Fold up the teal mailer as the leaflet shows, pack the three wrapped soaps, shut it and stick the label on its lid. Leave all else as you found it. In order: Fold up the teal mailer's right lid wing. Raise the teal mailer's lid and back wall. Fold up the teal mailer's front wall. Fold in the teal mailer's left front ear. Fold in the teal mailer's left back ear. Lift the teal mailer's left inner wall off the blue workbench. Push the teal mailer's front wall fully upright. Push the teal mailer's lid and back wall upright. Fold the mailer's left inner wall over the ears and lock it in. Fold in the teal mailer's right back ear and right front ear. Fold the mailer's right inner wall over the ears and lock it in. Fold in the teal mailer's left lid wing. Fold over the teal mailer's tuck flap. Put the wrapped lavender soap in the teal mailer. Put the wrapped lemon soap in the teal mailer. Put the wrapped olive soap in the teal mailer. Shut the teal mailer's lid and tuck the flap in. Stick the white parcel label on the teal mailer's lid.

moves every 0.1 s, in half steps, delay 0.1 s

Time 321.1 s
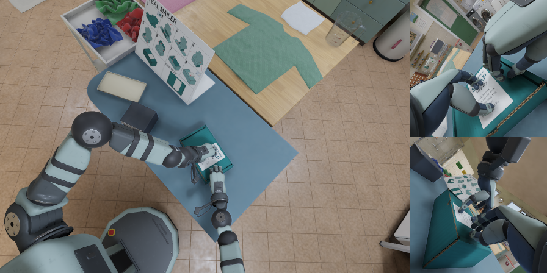C570 R520716291498581559497441581003t512531604i518547605m503547605r490548602e529652187 L515717304504600502414504449044t513489604i520433606m505432605r492466555e437626300

hold
R502502500
R500488500 Lt500500501i501498500
R500470500
R502456498t500499500
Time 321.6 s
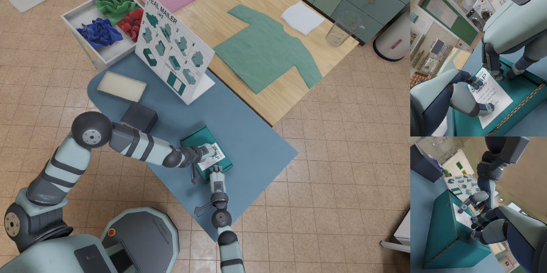C570 R520714291498581559497441581006t512528605i518547605m503547605r490548602e528649186 L515717304504600501414504449045t513490604i519433605m505432605r492466555e437626300

R505454490t501504499 Li501497500
R512456477 L494514498
R522460466 Lm501498501
R527464456 L492512497
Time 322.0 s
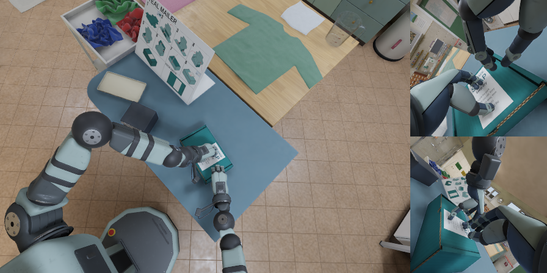C570 R522705288498581559497441581004t513530605i518547605m503547605r490548602e529642180 L515717304503600501414503449045t513489605i520431605m505432605r492466555e437626300

R529468450t500501500e506484443 L492508497
R530472448 L492498497
R530478448 L494484496i500501500
R530482446 L496470498i499502500
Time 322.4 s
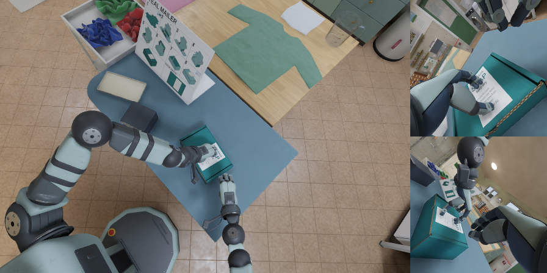C570 R529699278498581559497441581003t513531605i518547605m503547605r490548602e530638168 L514717304502600501414503449046t513489605i521430605m506430606r492466555e437624300

R528482446 L498462498m500501499
R528482446 L496462498
R527484450 L498466500
R518490469 L498478500
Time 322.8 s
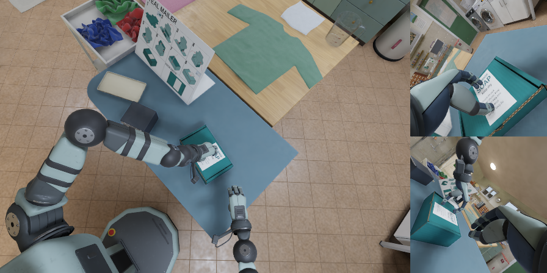C570 R537695265498581559496441581003t513531605i518547605m503547605r490548602e529637157 L514709304502600501414503449045t513489605i520432605m506431605r492466555e434620299

R505496490500500502500
R500500500
hold
hold
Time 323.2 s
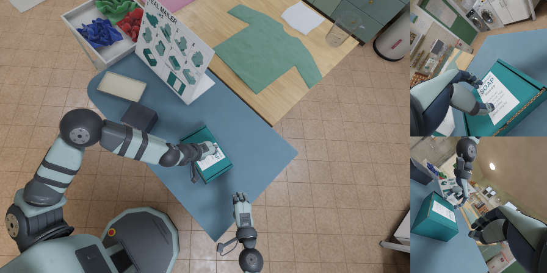C570 R538694264497581559497441581003t513531605i518547605m503547605r490548602e529637156 L514708304502600501414503449045t513489605i520432605m506431605r492466555e434619298

hold
hold
L496498500
hold
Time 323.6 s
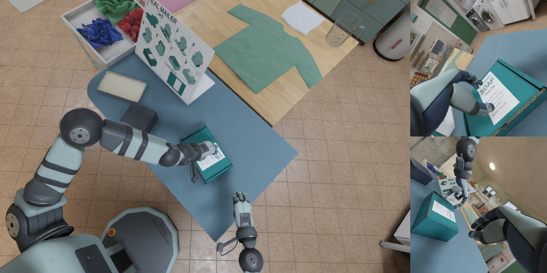C570 R538694264497581559497441581003t513531605i518547605m503547605r490548602e529637156 L514708304502600501414503449045t513489605i520432605m506431605r492466555e434619298

L496500500
hold
hold
Rt500497500i500503500m500503500r500503500 L457482515502502496500t500504499i500496500m499496500
Rt500493500i500507500m500507500r500506500 L418466532506504494500t500508499i500493500m499493500e413478540
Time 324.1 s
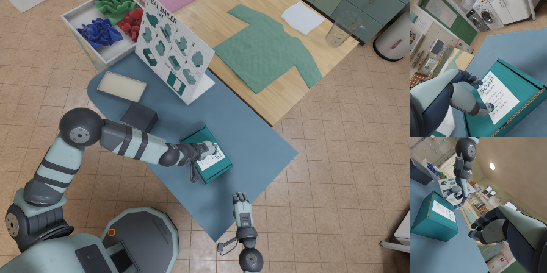C570 R538695264497581559497441581004t513531605i518548605m503547605r490548602e529637156 L511707305503600502414503449047t513490605i520431605m506431605r492466555e430618300

Rt500490500i500510500m500510500r500508500 L397456541505504492500t500511499i500490500m500490500
Rt500489500i500511500m500511500r500508500 L397460541503504492500t500510500i500491500m500491500
Rr500508500 L400460539503506490500
L402460537505506492500
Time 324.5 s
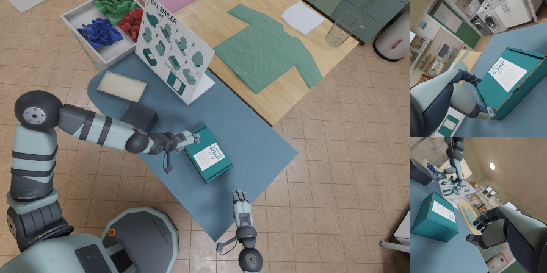C570 R537694264498581559497441581026t513520605i518559605m503559605r490558602e529637156 L490698314510599505413512453069t512502604i520420605m505420605r492466555e404614308

L402460537505504492500
L408464532504504494500
L441478518502504496500
hold
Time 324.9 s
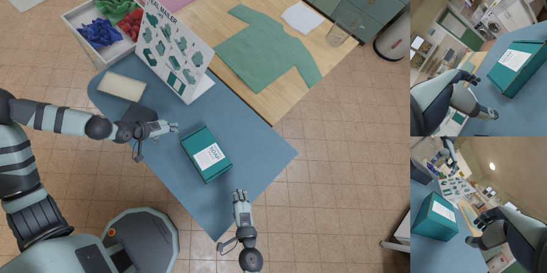C570 R537694264498581559497441581030t512518605i518561605m503560605r490561602e529637156 L472690321516598508412518456071t512502604i520420605m505419605r492466555e378619310

L500500500
hold
hold
hold
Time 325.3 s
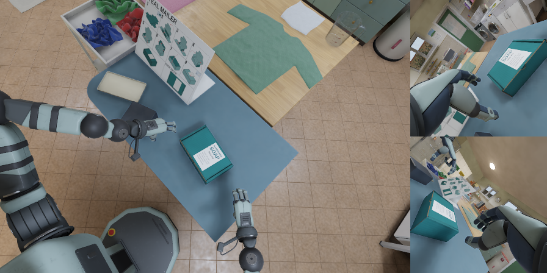C570 R538695264497581559497441581030t512518605i518561605m503560605r490561602e529637156 L473691321515598508412517456070t512502604i520420605m505419605r492466555e378619310

R494496496 L496496498
hold
hold
hold
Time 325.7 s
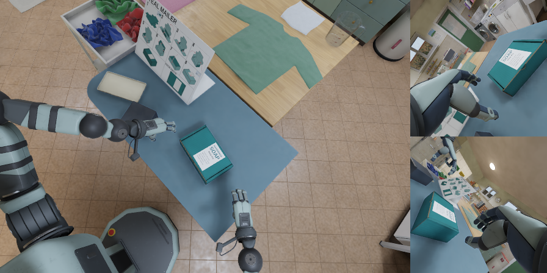C570 R537694264498581559497441581030t512518605i518561605m503560605r490561602e529637156 L472690321515598508412517456070t512502604i520420605m505419605r492466555e378619310

hold
R498498498 L498498498
hold
hold
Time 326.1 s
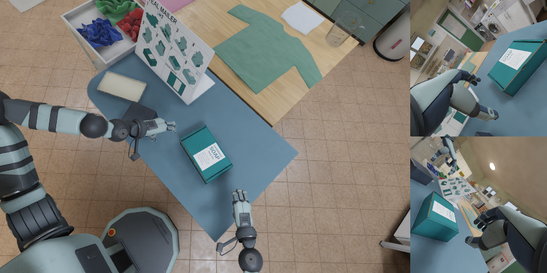C570 R537694264498581559497441581030t512518605i518561605m503560605r490561602e529637156 L473690321515598508412517456070t512502604i520420605m505419605r492466555e378619310

hold
hold
hold
hold
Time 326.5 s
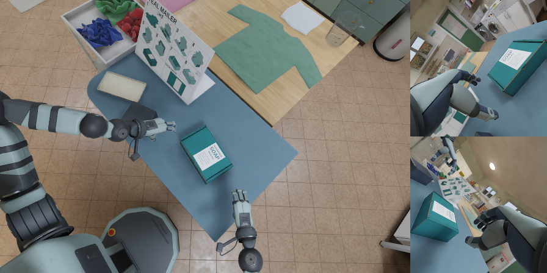C570 R537694264498581559497441581030t512518605i518561605m503560605r490561602e529637156 L473690321515598508412517456070t512502604i520420605m505419605r492466555e378619310

done
